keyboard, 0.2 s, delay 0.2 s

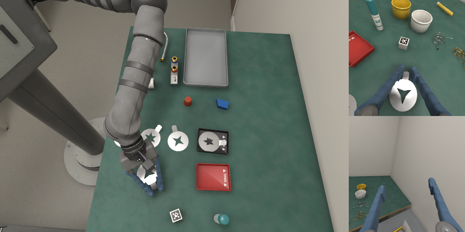R -491 276 -220, 77 7 -64, -56 -41 -72, 124. L -61 691 71, 30 77 -57, -89 0 -46, 17. Camera 716, 0 91 42, 100 0 0

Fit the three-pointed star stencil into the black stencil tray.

L> d34 r18 w21 q7 x6
